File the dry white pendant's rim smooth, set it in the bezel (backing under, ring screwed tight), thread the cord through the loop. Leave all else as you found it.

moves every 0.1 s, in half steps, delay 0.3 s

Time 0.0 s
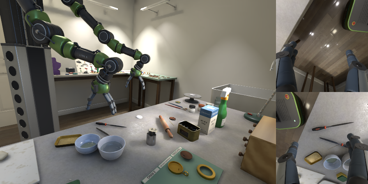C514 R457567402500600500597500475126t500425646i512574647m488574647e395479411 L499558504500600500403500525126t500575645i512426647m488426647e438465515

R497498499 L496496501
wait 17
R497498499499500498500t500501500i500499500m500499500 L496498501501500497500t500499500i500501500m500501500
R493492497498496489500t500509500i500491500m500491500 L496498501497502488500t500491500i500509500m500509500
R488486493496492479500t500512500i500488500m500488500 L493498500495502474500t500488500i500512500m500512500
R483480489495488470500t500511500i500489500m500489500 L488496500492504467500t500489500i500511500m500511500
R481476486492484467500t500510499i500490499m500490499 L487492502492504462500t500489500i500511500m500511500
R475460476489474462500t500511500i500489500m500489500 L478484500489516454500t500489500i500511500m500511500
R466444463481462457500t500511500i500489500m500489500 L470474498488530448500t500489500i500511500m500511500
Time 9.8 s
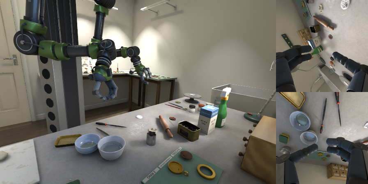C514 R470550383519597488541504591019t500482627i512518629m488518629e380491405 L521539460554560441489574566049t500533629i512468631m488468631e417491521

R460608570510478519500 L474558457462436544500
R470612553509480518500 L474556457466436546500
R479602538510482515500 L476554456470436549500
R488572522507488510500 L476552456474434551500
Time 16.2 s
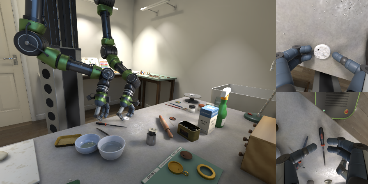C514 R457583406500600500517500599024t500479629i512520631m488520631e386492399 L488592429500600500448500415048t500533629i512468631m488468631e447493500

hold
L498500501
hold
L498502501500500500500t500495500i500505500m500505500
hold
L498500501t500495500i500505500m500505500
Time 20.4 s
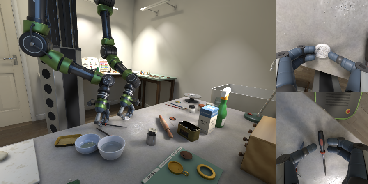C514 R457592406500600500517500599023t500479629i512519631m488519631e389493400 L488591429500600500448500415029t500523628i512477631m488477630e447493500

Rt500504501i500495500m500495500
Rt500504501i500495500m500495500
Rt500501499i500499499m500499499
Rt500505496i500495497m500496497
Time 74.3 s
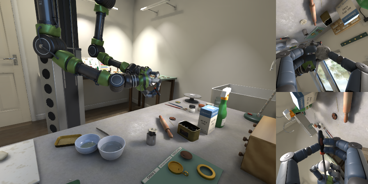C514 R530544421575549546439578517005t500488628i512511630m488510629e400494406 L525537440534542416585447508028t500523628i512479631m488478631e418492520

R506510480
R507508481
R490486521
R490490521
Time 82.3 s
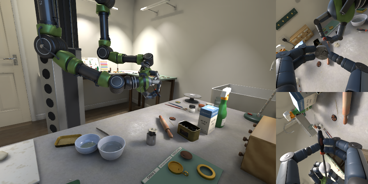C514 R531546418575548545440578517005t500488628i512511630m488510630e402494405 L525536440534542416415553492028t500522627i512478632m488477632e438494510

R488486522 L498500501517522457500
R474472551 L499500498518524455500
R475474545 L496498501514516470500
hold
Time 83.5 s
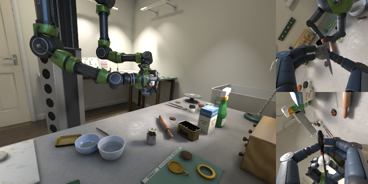C514 R528543425575549545439578517005t500488628i512511630m488510630e397494405 L525537440534542416429570507028t500523628i512479632m488477631e436494511

R492492513
R506512477 L497498502502502496500
R504504488
R488486525
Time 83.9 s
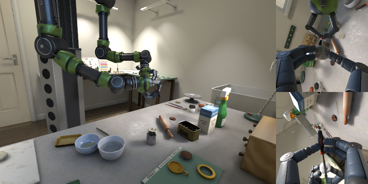C514 R531546420575548545439578517005t500488628i512511630m488510630e401494405 L525537440534542416446582519028t500523628i512479632m488477631e434494512

R493494514
R508512476
R504504488
R488486525
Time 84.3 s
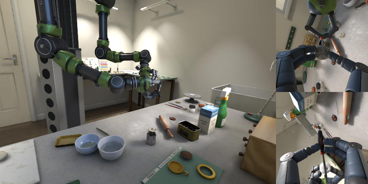C514 R531546420575548545439578517005t500488628i512511630m488510630e401494405 L525537440534543416448583521028t500523628i512479631m488477631e434494512

R493494514
R509512477
R506504487
R488486525 Lt500489495i500511494m500511495
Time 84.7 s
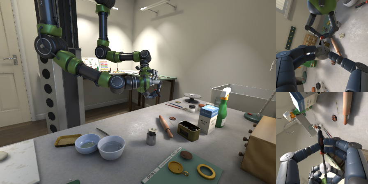C514 R531546420575548545439578517005t500488628i512511630m488510630e401494405 L525537440534543416448583521028t500523628i512479631m488477631e434494512

R493494514
R508512476
R504504488
R488486525
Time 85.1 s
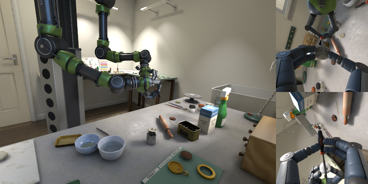C514 R531546420575548545439578517005t500488628i512511630m488510630e401494405 L525537440534543416448583521028t500523628i512479631m488478631e434494512

R493492514
R508512476 L497498499501502494500
R503504486i500490493m500493497 L497498499510512475500
R487486523 L497500499519524452500
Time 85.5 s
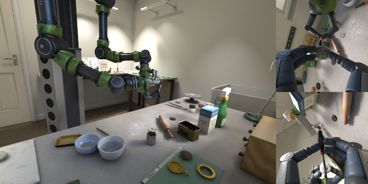C514 R531546420575548545439578517005t500488628i512511630m488510630e401494405 L525537440534543416448583521028t500523628i512479631m488478631e434494512

R490494514 L500500500528534434500
R506512477 L497498502529536428500
R504504488 L496496501521528445500
R488486525 L497498499
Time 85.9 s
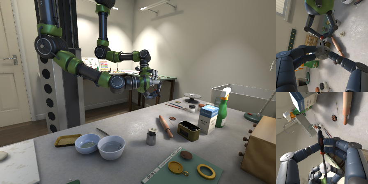C514 R531546420575548545439578517005t500488628i512511630m488510630e401494405 L525537440534542416458587527028t500523629i512479631m488478631e433494512

R493494514
R508512476
R506504487
R488486525
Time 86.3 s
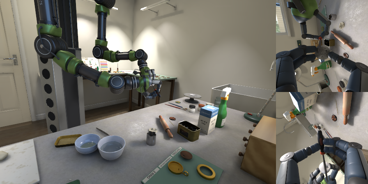C514 R531546420575548545439578517005t500488628i512511630m488510630e401494405 L525536440534542416493590542028t500523629i512479631m488478631e429494514

R493494514
R508512476
R506504487
R488486525
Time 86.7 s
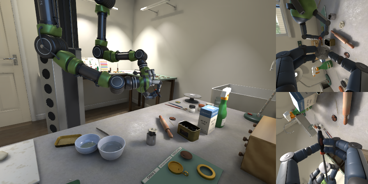C514 R531546420575548545439578517005t500488628i512511630m488510630e401494405 L525537440534542416494590543028t500523629i512479631m488478631e428494515

R493492514
R509512477
R504504488
R488486525
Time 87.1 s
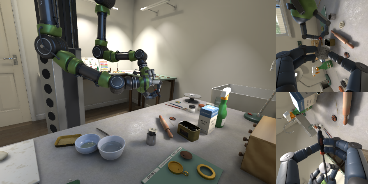C514 R531546420575548545439578517005t500488628i512511630m488510630e401494405 L525537440534542416494590543028t500523629i512479631m488478631e428494515

R493494514
R509512477
R504504488
R488486525
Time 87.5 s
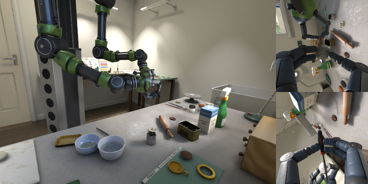C514 R531546420575548545439578517005t500488628i512511630m488510630e401494405 L525537440534542416494590543028t500523629i512479631m488478631e428494515

R493494514
R512518463
R525534414
R519542394
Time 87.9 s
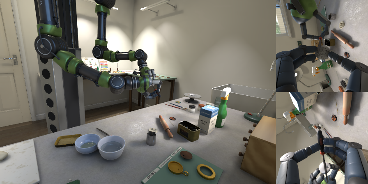C514 R531546420575548545439578517005t500488628i512511630m488510630e401494405 L525537440534542416494590543028t500523629i512479631m488478631e428494515

R497554394
R475566404
R470554433
R480532465
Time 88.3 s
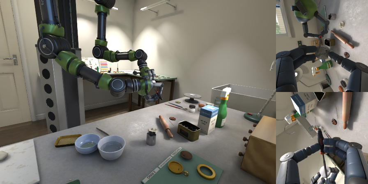C514 R533549411575548545440578517005t500488628i512511630m488510630e407494405 L525536440534542416494590543028t500523629i512480631m488478631e428494515

hold
hold
hold
hold
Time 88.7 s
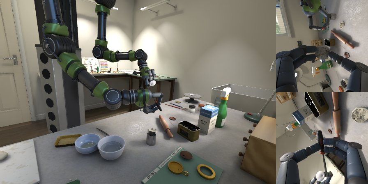C514 R530558399575548545440578518005t500488628i512510630m488510630e412494402 L525537440534542416494590543028t500523629i512479631m488478631e428494515

hold
R490496518480488494500 L494470535505500497500
R483494535459478489500 L495440568513500494500
R476492551441468484500 L502412587531504485500t500487494i500509496m500510496
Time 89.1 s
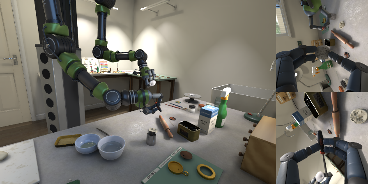C514 R530559399575549545439578517005t500488628i512510630m488510630e413494402 L525537440534542416494590543028t500523629i512479631m488478631e428494515

R474490558432464480500 L516400583548506475500
R471492558428462478500i500491494m500492495 L527394573564508470500
R471492558429462475500 L535390568571508465500
R470492553429460472500 L537390567574508463500
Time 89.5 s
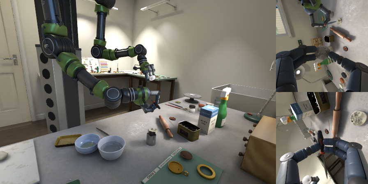C514 R528558404573554542443582493005t500488628i512510630m488510630e410494403 L525528449535548420498586551028t500523629i512479631m488478631e425493515

R467490552431460471500 L537390567574508463500
R465490549431458471500 L536390565574508463500
R464488550431458471500 L534388566574508463500
R463490549433456470500 L534390566574508463500
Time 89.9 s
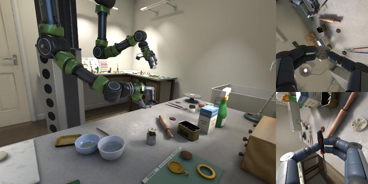C514 R523557413572560535460577450005t500488628i512511630m488510630e405494405 L531512461542568440516560579028t500523629i512479631m488478631e430494514

R463490546434454469500 L533396562571508465500
R461494542434454469500 L522424545553504475500
R460494541436452468500
R457496540437452470500
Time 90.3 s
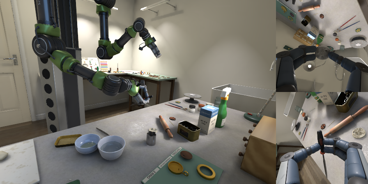C514 R518556420575560528487555418005t500488628i512511630m488510630e399494406 L537495472555577467528520594028t500523629i512479631m488478631e437494511

R455496541437450470500 L499494503
R453498538440448470500
R452502536440446470500
R452504532441446472500
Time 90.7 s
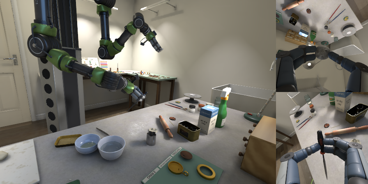C514 R512555427578557527518522404005t500488628i512511630m488510630e393494407 L539487477561577481530500595028t500523629i512479631m488478631e440494509

R448508530442444474500
R445510526443442475500
R443514523443440475500
R440518518444440477500
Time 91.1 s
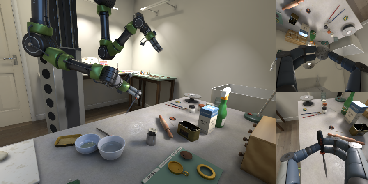C514 R504555433578554532546484413005t500488628i512511630m488510630e388493407 L539487477561577481530500595028t500523629i512479631m488478631e441494509

R441520512444438480500
R438524507446436483500
R439526502445436486500
R437530496446436487500
